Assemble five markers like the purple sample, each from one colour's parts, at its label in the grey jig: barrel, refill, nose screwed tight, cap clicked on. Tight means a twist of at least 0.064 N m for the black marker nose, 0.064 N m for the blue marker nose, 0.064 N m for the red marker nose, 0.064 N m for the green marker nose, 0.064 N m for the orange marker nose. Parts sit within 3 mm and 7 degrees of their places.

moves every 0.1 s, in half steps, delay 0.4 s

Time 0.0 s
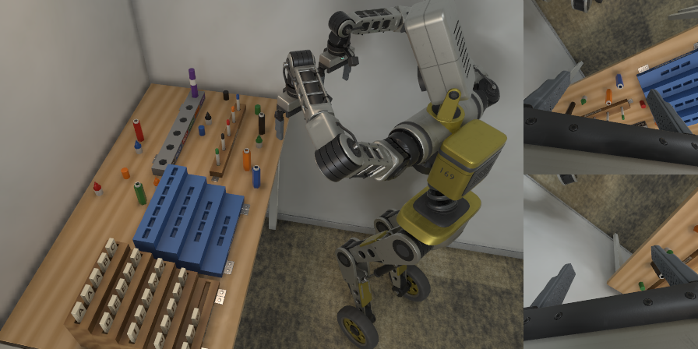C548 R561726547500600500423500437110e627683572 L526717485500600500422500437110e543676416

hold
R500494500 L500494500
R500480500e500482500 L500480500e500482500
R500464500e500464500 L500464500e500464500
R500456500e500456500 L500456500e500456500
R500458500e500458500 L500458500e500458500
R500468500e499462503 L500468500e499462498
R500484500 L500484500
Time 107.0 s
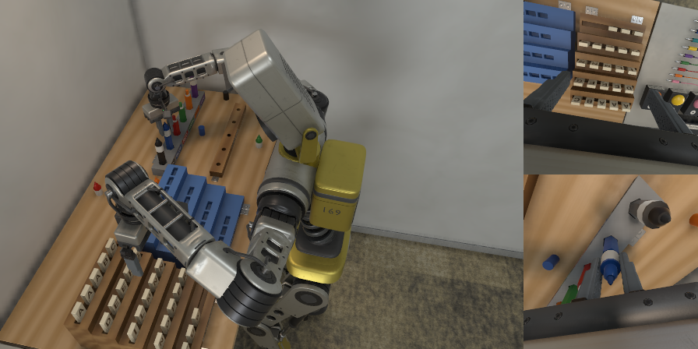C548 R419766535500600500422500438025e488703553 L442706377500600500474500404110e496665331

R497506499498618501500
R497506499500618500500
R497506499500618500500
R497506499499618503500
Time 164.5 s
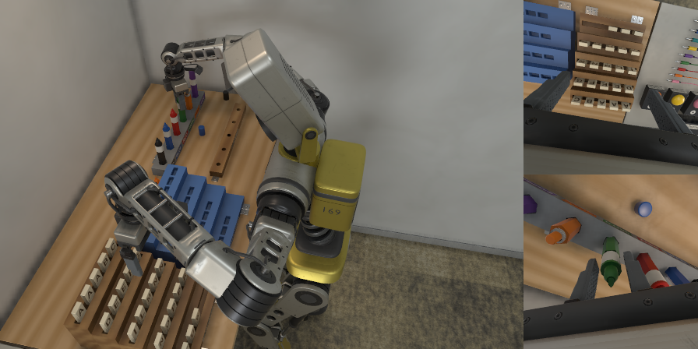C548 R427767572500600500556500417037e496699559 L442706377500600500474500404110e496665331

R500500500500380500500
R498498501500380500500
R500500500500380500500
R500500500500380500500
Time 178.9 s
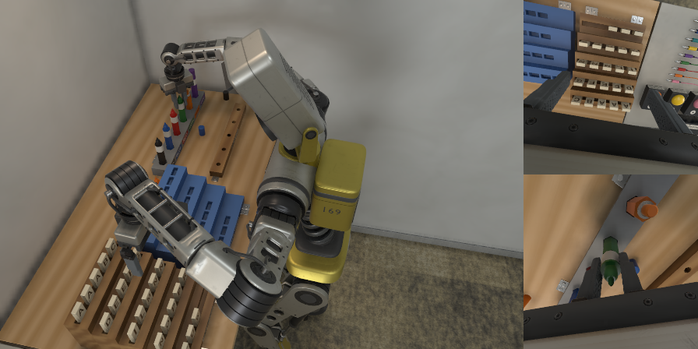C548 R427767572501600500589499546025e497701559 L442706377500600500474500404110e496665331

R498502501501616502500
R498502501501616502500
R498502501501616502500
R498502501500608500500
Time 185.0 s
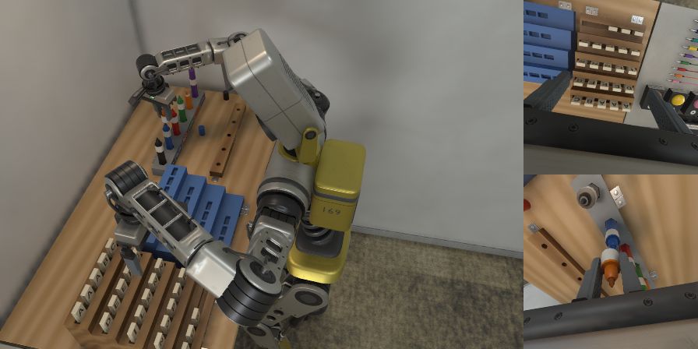C548 R421749538505599513409500541025e486693549 L442706377500600500474500404110e496665331

R520518621500430500500
R518534610502434499500
R516542590502448499500
R512538567500462500500
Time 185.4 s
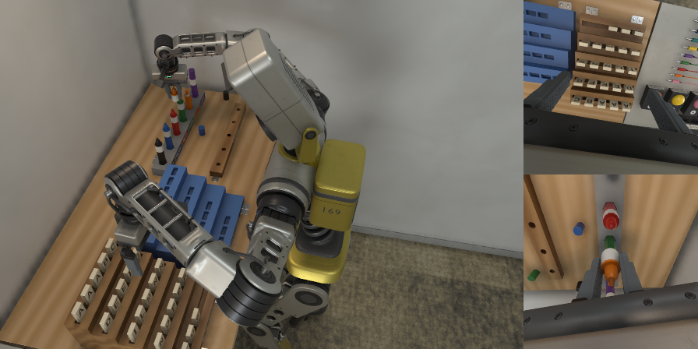C548 R426749566499599514400500491025e498696559 L442706377500600500474500404110e496665331

R505522536501480502500
R501506513
R500500500
hold
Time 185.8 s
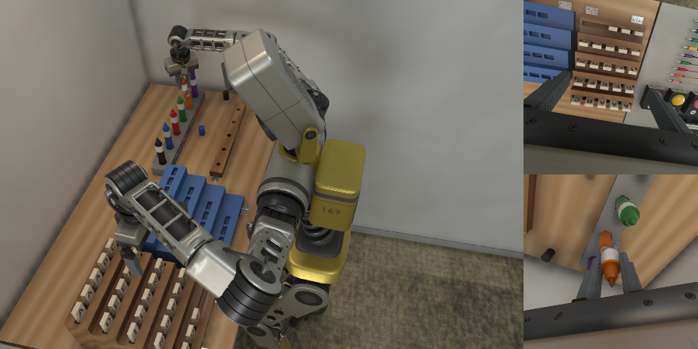C548 R430757588493599512413500450025e503701563 L442706377500600500474500404110e496665331

hold
R501508497503500501500
R503516494504500502500
R502524496504500502500
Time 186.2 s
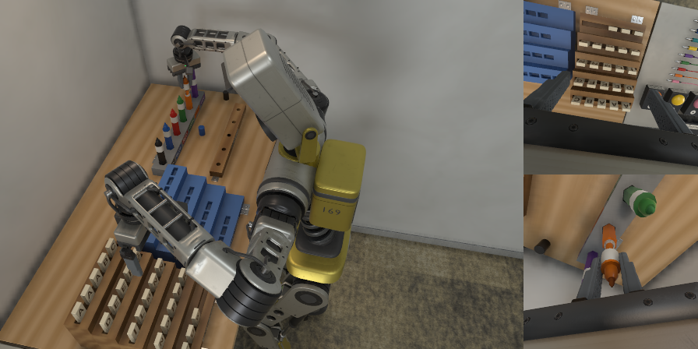C548 R430758591492599512416500445025e504703564 L442706377500600500474500404110e496665331

R502526499
R500522500
R500516500
hold
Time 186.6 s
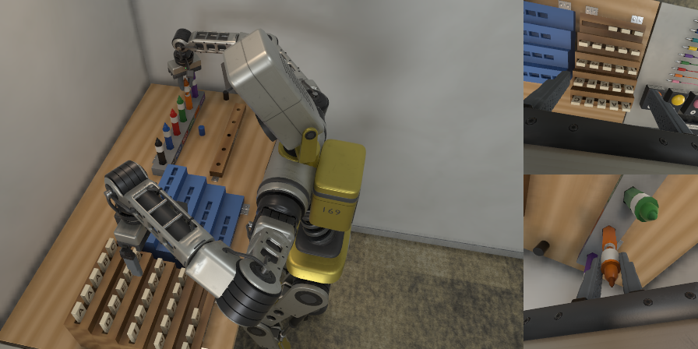C548 R431761590491599514416500445025e505703564 L442706377500600500474500404110e496665331

R500502500
hold
hold
hold
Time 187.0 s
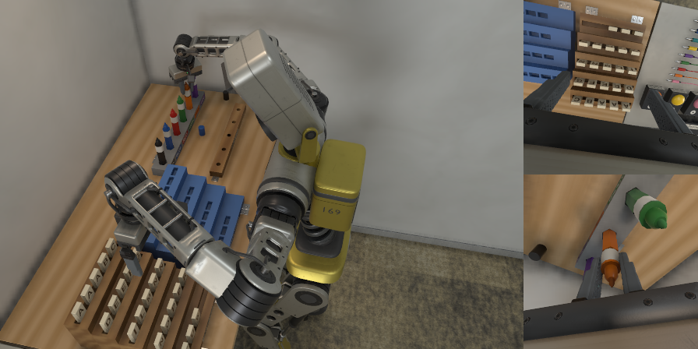C548 R431765590491599514416500445025e506705565 L442706377500600500474500404110e496665331

R500500500
R500498500500500500521
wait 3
R500500500497496499500
R498506501488476491500
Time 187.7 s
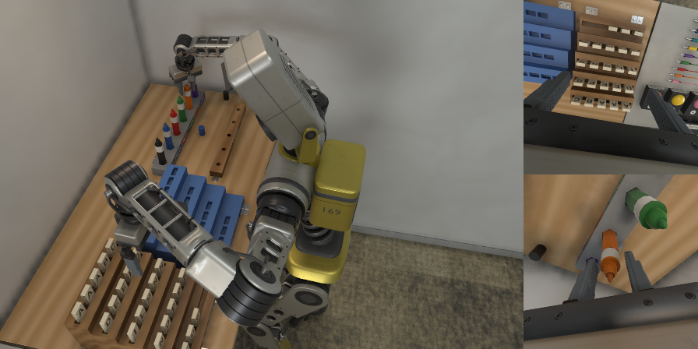C548 R431765590491599514416500445046e506705565 L442706377500600500474500404110e496665331

R498510501479456480500
R497510499480460482474
R499506498490480492500
hold
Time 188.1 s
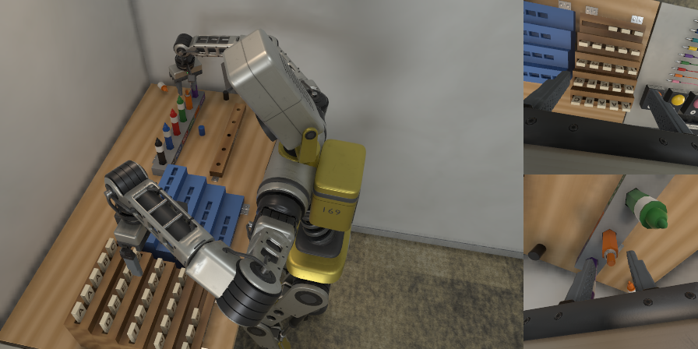C548 R431765590491599513417500444046e506705565 L442706377500600500474500404110e496665331

R503500501500500500500
hold
R500502500
R500504500500526500500
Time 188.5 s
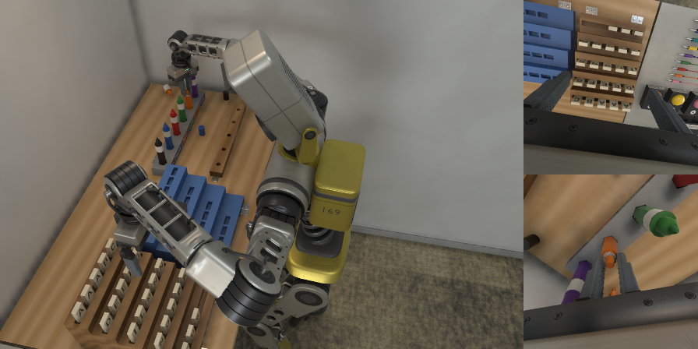C548 R431766590500600500433500426020e496707559 L442706377500600500474500404110e496665331

R500502500500572500500
R498500501500604500500
R500500500500614500500e497494499
R500500500500616500500
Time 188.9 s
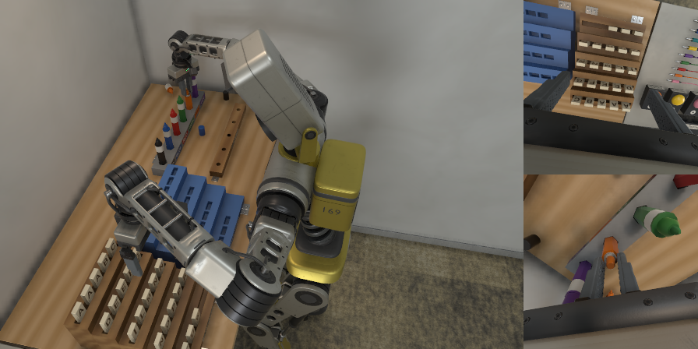C548 R431767590500600500431500427020e496707560 L442706377500600500474500404110e496665331

R500500500500616500500
R500500500500616500500
R500500500500616500500
R500500500500616500500
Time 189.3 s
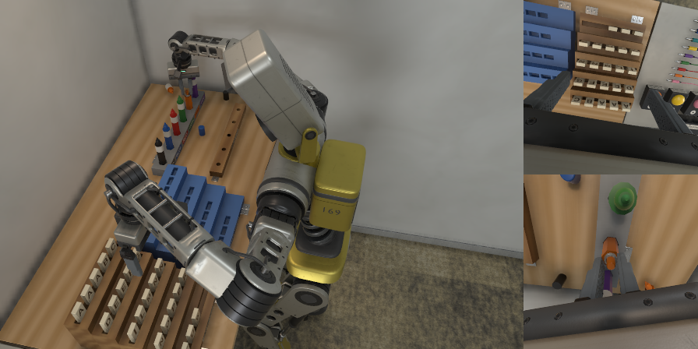C548 R431767590500600500400500494020e496707559 L442706377500600500474500404110e496665331

R500500500500616500500
R500500500500616500500
R500500500500616500500e497492499
R500500500500616500500
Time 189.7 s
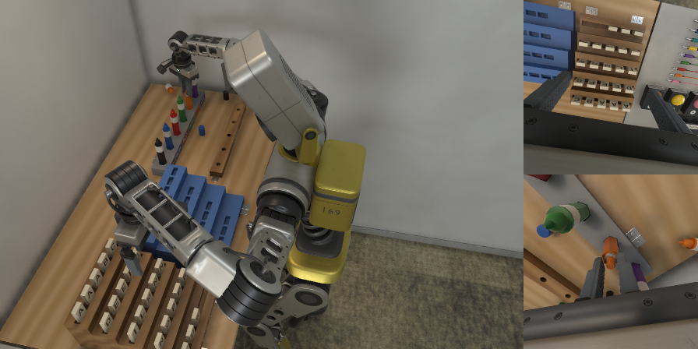C548 R431767590500600500431500572020e496707559 L442706377500600500474500404110e496665331

R500500500500616500500
R500502500500616500500
R500500500500616500500
R500500500500616500500
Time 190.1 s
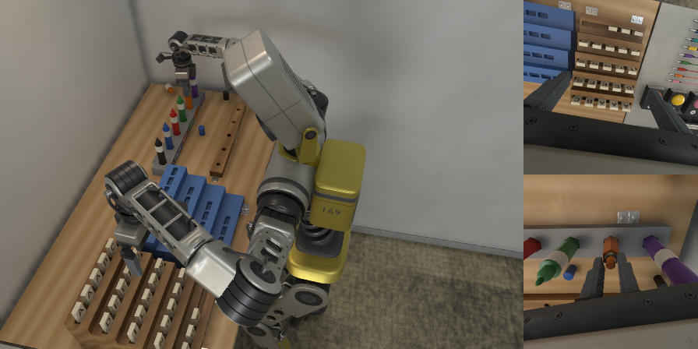C548 R431767590500600500510500599020e496706559 L442706377500600500474500404110e496665331

R500500500500616500500
R500500500500616500500
R500500500500616500500
R500500500500616500500
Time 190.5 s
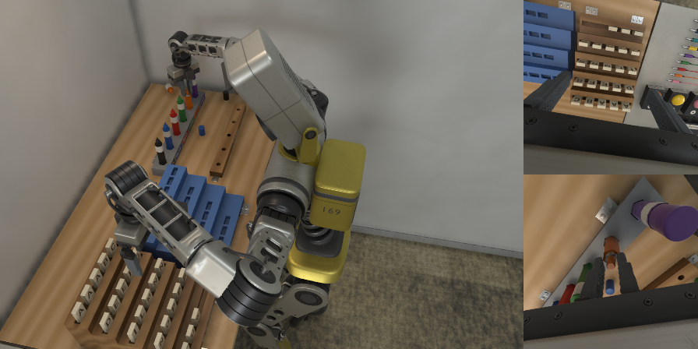C548 R431767590500600500582500557020e496706559 L442706377500600500474500404110e496665331

R500500500499616498500
R500500500499616498500e494494494
R500502500500616500500
R500500500500614500500
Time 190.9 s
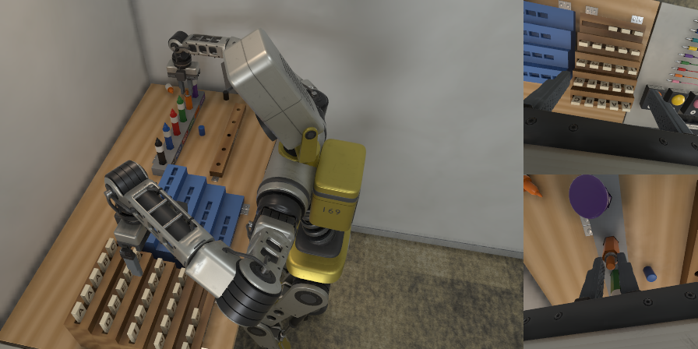C548 R431767590500600500597500474020e496705559 L442706377500600500474500404110e496665331

R500500500500616500500
R500500500500590500500
R500500500500544500500
hold
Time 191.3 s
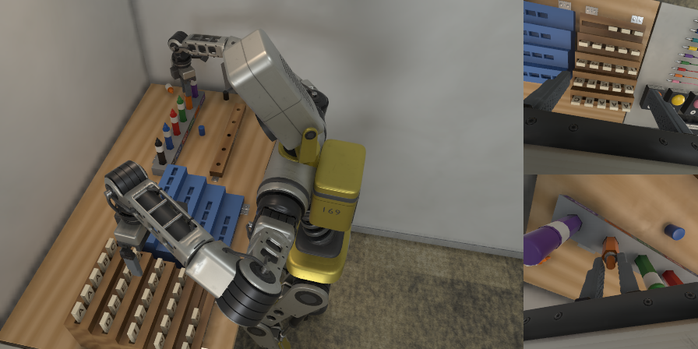C548 R431767590500600500543500410020e495704559 L442706377500600500474500404110e496665331

hold
R506472499500480500500
R511448498499458503528
R521448500499430505500
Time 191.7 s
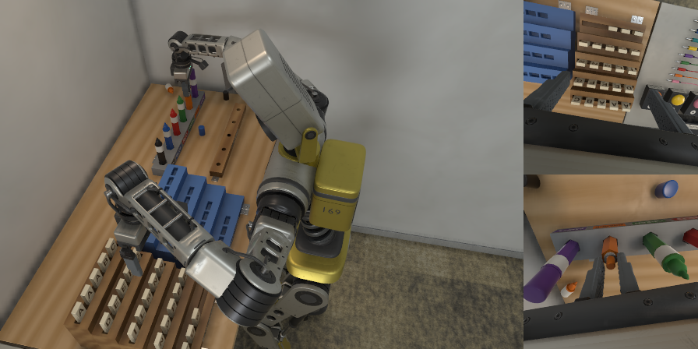C548 R431767591500600500493500400020e495704559 L442706377500600500474500404110e496665331

R530466499499406505500
R540482502497394506500
R548492502496392505500e554494524
R552502506495392503500e548498518
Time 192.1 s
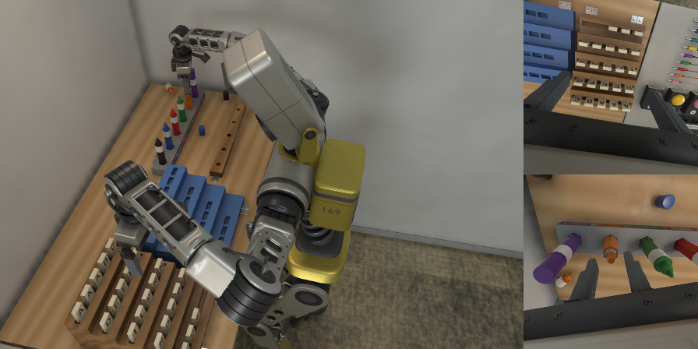C548 R432760590498600499514500401048e498701560 L442706377500600500474500404110e496665331

R553510511493392504500
R551518516492392502500
R547522521493394500500
R545522525493394500500
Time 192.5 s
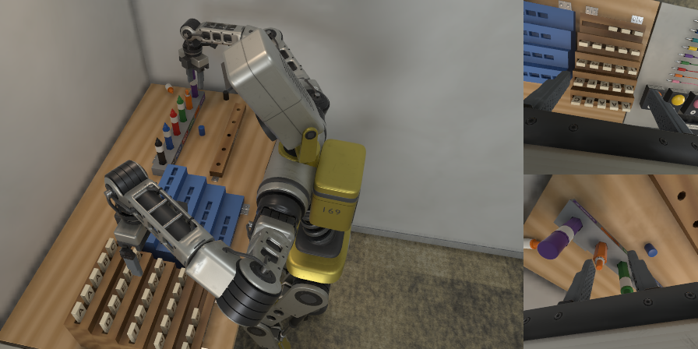C548 R441757591496600495580500440048e509699566 L442706377500600500474500404110e496665331

R542522529495392499500
R536522534494392497500
R532524539494392494500
R529524541497392495500
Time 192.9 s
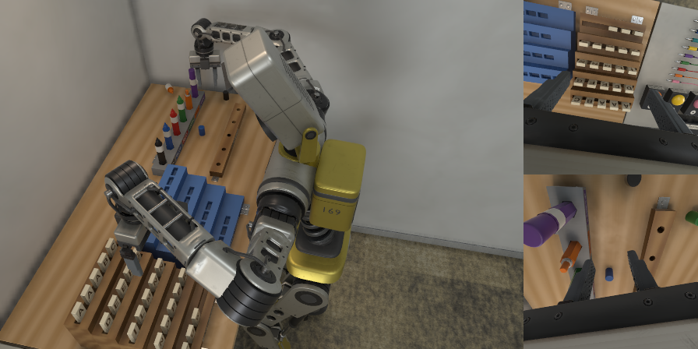C548 R452761595502599489599500515048e515702568 L442706377500600500474500404110e496665331

R526522545497392495500
R522524545499392494500
R518528543500392493500e495502499
R512532537500392493500
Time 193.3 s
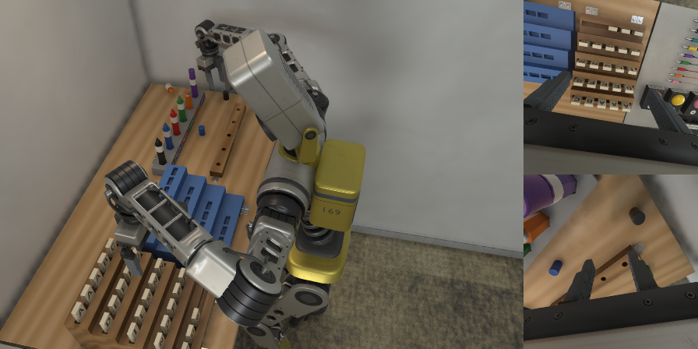C548 R460766602514599490558500582048e513705568 L442706377500600500474500404110e496665331

R508538530501394495500
R507548524503406494500
R505548516502424496500
R501530506502456499500
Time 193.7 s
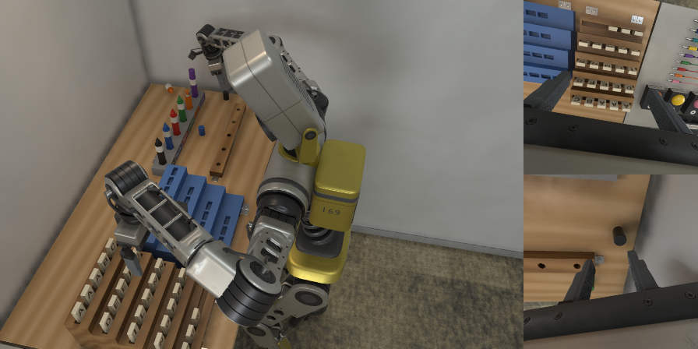C548 R465771612521598504482500598048e510707567 L442706377500600500474500404110e496665331

hold
R500500500500498500500
R500500500
hold
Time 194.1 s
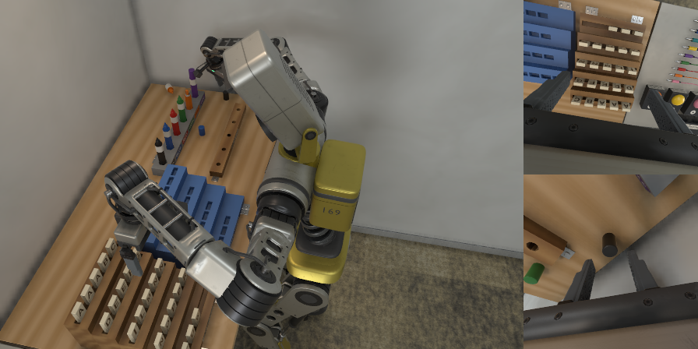C548 R466781616518597519427500568048e515709568 L442706377500600500474500404110e496665331

R500504500
R498522501
R497540499
R499542498
R500530500500500500460
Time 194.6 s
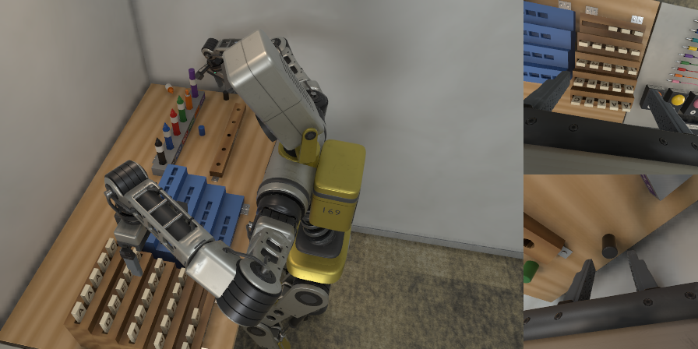C548 R466781616517597519425500566048e516709569 L442706377500600500474500404110e496665331

R501514502500500500460
R500504500500500500467
hold
hold
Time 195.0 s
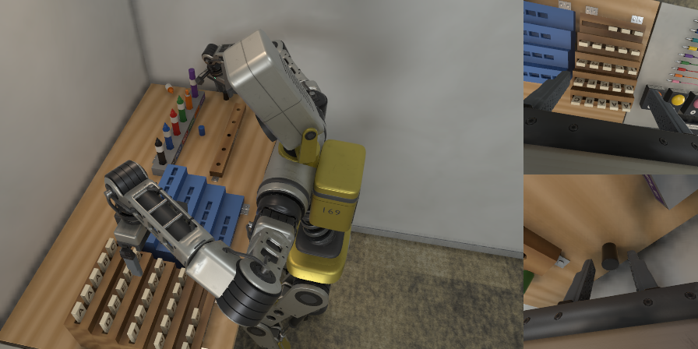C548 R466788616517597519425500566048e514712568 L442706377500600500474500404110e496665331

R500496500
R498488497
R490474483
R480462463
R469454435
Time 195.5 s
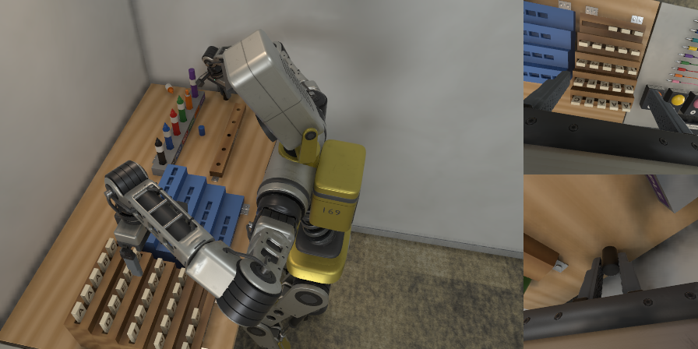C548 R466789616517597519425500566023e513713568 L442706377500600500474500404110e496665331

R458450413
R451448401
R450450399e479472492
R448452400e471470487
